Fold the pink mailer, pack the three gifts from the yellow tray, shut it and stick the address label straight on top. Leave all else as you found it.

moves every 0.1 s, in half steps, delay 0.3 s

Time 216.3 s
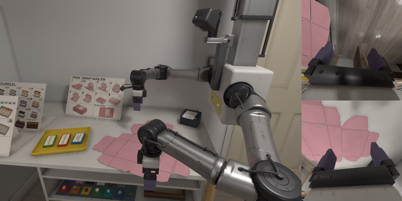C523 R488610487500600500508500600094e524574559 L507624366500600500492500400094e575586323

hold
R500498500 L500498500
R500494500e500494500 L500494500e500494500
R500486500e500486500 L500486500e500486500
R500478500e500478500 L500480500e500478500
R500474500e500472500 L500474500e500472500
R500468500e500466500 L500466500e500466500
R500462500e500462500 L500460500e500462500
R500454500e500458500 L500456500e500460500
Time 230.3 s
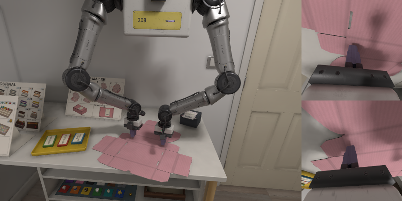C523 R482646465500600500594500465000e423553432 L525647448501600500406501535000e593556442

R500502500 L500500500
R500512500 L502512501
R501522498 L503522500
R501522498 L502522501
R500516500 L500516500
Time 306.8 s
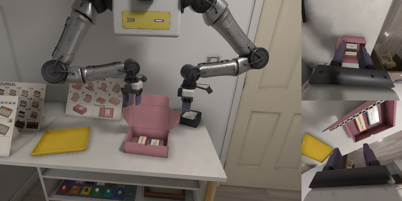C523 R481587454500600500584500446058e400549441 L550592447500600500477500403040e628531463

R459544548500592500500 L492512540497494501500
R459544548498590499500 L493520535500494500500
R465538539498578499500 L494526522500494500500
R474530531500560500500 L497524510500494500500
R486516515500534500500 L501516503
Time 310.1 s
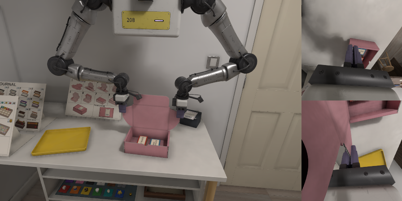C523 R467611471500600499486499401002e387547477 L546611459500600499484499401002e622537472

R508498463495422501500 L482498468496578500500
R517498456497408501500 L471498464498592499500
R525500450502400501500 L461500460501600498500
R535500453503396502500e537502392 L453500465504604498500
R541502459504398500500 L450502475504602498500
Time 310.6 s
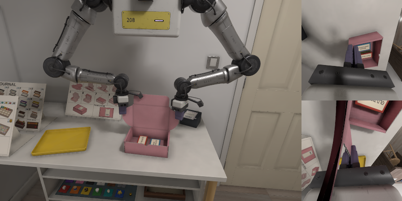C523 R468611463500600497544498410002e388548462 L543611452500600498432498427002e620539459

R542502469504408500500 L450502486504592500500
R538504479505418499500 L454504491504580500500
R531506484509438496500 L465506493511560502500
R520510482518460494500 L476510490519540500500
R507520476529480494500 L484520481530520497500
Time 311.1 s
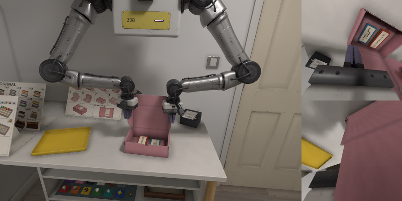C523 R478611454500600502597500477002e399547437 L531611445500600502400500507002e609544440

R499528471541494494500 L490528473541506494500
R495536466548502494500 L495536466547498491500
R494542468552504494500 L496542467550496491500
R493544473550506495500 L497542470548494489500
R495540478544506496500 L497540477544496489500
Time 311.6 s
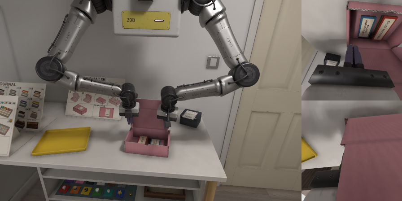C523 R480617447505595532600497495002e402543427 L527617440505595532403497525002e601545428

R497532486534504497500 L499530486533496492500
R500522493522504499520 L500520493520496494500
R501510498510502499500 L499510497509496496500
hold
hold
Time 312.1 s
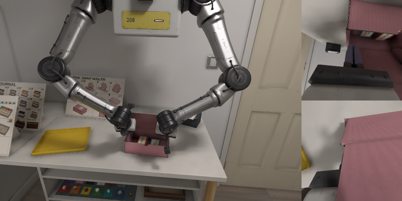C523 R478626442510576564599496489002e408544424 L527626435510576564402496519002e590548423

hold
L500500500500500500500
R498500496
R495494469
R488486442
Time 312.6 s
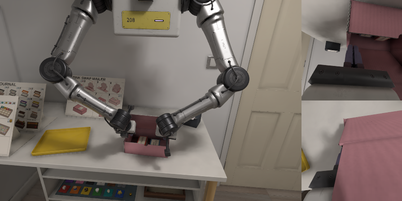C523 R479626442510576565599496489022e408544424 L527627435509576565402496519002e589548423

R469476446
R444474473499504502500
R418474511483526501500
R409474543465548500500
R429478572461556500500
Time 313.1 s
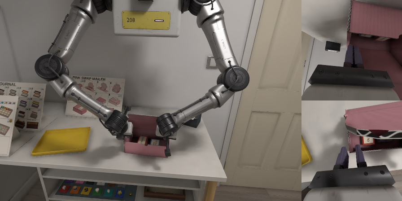C523 R472622432511576564599496488022e403540422 L527627434510576565402497519002e589548423

R465484577461556500500
R490488578462556498540
R503492576462552498540
R516496575463550499540
R522500572463550499540
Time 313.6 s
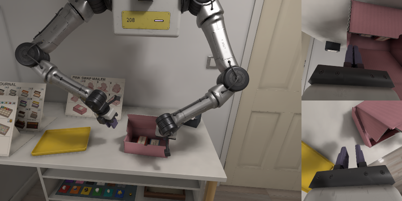C523 R457617449532591524583485447022e374532448 L527627434510576565402497519002e589548423

R523500570465548500540
R523500570465548500540
R529502569462550501500
R552508550460556501500
R578512526455564501500e627542630
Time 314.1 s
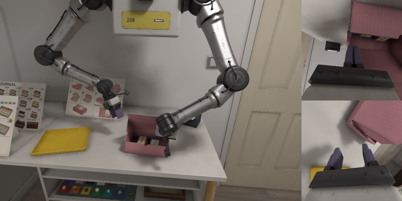C523 R462616468534591479553462424062e375536486 L527627434510576565402497519002e589548423

R599516502449570500500e664554608 L502500501
R611520483446576500500e698560575
R617520468451568501500e705558532
R616520458465548500500
R599524452479528499500
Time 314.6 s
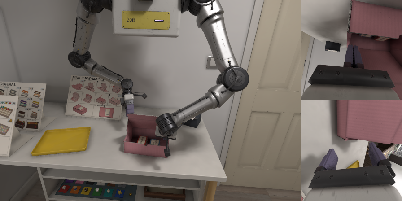C523 R483619473506571430507430429085e410546517 L526627435510576565402497519002e589548423

R576524455
R547522461499502502500
R516520470
R500516477 L500500500502500501514
R495510485
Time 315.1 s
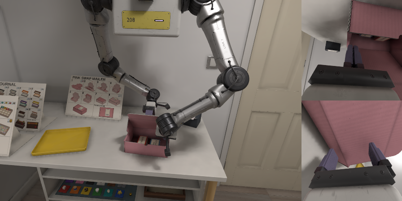C523 R506625462488557419491418444085e444555511 L527627435510576565402497519002e589548423

R498506492 L500500500500500500520
hold
hold
hold
L497496482
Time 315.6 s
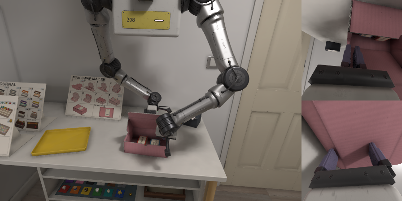C523 R506627459487557419491418443085e445556509 L527627435510576565402497519019e589548423

L491488453
L487474436
L490460447
L494442456492500502478
L493424449472498504500
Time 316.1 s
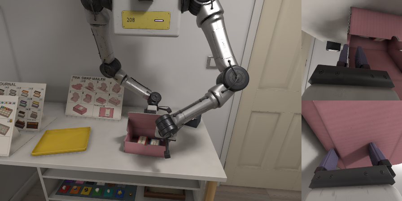C523 R506627459487557419492418443085e445556509 L525624427510576565402497519022e587547419

R501500498 L486412454457496505500
L473406475449496507500
L461408502446496507500
L451412527445496506500
L442432547448496506500
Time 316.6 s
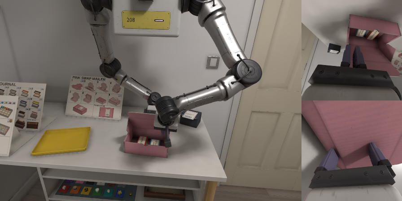C523 R506627459488557419491418443085e445556509 L522604416506591542402498518001e596539413

L432460562452498506500
L432486566464498506500
L444506557
L464512537
L483508516500500500500
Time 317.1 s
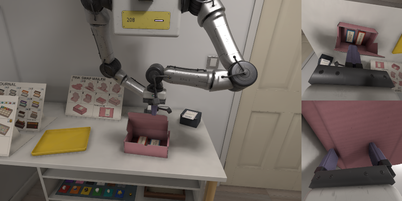C523 R506627459488557419492418443085e445556509 L506589428500600498401500515000e587544415

hold
hold
L500500500
L499510497
R500502496503500499500 L499526495503502499500
R499502495 L498538485515502498500
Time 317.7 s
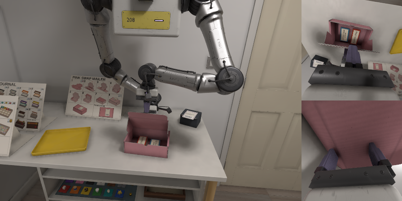C523 R506627459488557419491418443085e445556509 L501590432499600496401500515000e582548417

R498502496503500499500 L496542472534500495500
R499500497503500499500 L495546469549500492500e488498488
R499500497503500499500 L497548475559500491500
R499500497503500499500 L497548482562500491500
R499500495503500499500 L500548488560500490500
